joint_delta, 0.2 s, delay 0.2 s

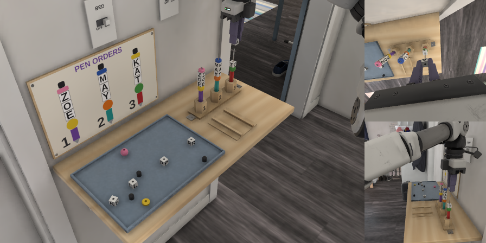R joints 67 105 -72 101 -71 104 -144, 697 -113 197, 0 0 -100, 5 -100 0, 15. Torso joints 558. Camera 170 684 670, 52 -56 -65, -73 -68 -1

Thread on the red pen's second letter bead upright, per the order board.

R503487488514487488504485
